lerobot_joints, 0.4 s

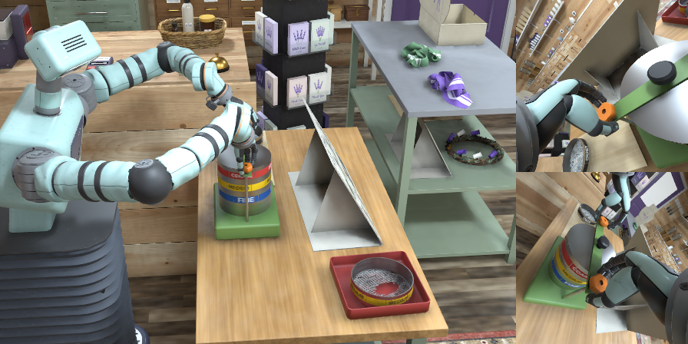R joints 104 58 -74 91 127 -67 6, 554 -69 1003, 0 -1 -100, 41 91 -1, 39, tips 12 14 105, 18 65 105, 3 66 105. L joints 99 58 -66 107 99 -110 116, 557 129 1004, 0 0 -100, -98 -18 0, 40, tips 13 -13 104, 18 -65 105, 3 -66 105. Torso joints 169. Base. Camera 487 -1530 1847, 6 86 -51, 100 -7 -1
{"right_j1.pos": 103.6, "right_j2.pos": 57.9, "right_j3.pos": -74.4, "right_j4.pos": 90.8, "right_j5.pos": 127.2, "right_j6.pos": -67.1, "right_j7.pos": 6.3, "right_grip.pos": 49, "right_thumb_x.pos": 12.1, "right_thumb_y.pos": 13.5, "right_thumb_z.pos": 104.5, "right_index_x.pos": 17.8, "right_index_y.pos": 65.3, "right_index_z.pos": 105.4, "right_middle_x.pos": 3.3, "right_middle_y.pos": 65.6, "right_middle_z.pos": 105.2, "left_j1.pos": 99.2, "left_j2.pos": 57.7, "left_j3.pos": -65.7, "left_j4.pos": 106.9, "left_j5.pos": 99.3, "left_j6.pos": -110.0, "left_j7.pos": 115.7, "left_grip.pos": 49, "left_thumb_x.pos": 13.1, "left_thumb_y.pos": -13.0, "left_thumb_z.pos": 104.1, "left_index_x.pos": 17.9, "left_index_y.pos": -65.3, "left_index_z.pos": 105.2, "left_middle_x.pos": 3.1, "left_middle_y.pos": -65.6, "left_middle_z.pos": 104.8, "t1.pos": 168.7, "forward.pos": 0.0, "left.pos": 0.0, "turn_left.pos": 0.0}

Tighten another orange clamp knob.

{"right_j1.pos": 102.8, "right_j2.pos": 57.6, "right_j3.pos": -73.4, "right_j4.pos": 89.9, "right_j5.pos": 128.9, "right_j6.pos": -67.8, "right_j7.pos": 3.1, "right_grip.pos": 41, "right_thumb_x.pos": 13.1, "right_thumb_y.pos": 17.5, "right_thumb_z.pos": 104.5, "right_index_x.pos": 17.8, "right_index_y.pos": 61.3, "right_index_z.pos": 105.4, "right_middle_x.pos": 3.3, "right_middle_y.pos": 61.6, "right_middle_z.pos": 105.1, "left_j1.pos": 100.2, "left_j2.pos": 57.1, "left_j3.pos": -66.8, "left_j4.pos": 106.5, "left_j5.pos": 100.4, "left_j6.pos": -111.6, "left_j7.pos": 119.1, "left_grip.pos": 42, "left_thumb_x.pos": 13.1, "left_thumb_y.pos": -17.0, "left_thumb_z.pos": 104.1, "left_index_x.pos": 17.9, "left_index_y.pos": -61.8, "left_index_z.pos": 105.1, "left_middle_x.pos": 3.1, "left_middle_y.pos": -62.6, "left_middle_z.pos": 104.8, "t1.pos": 168.7, "forward.pos": 0.1, "left.pos": 0.0, "turn_left.pos": 0.0}
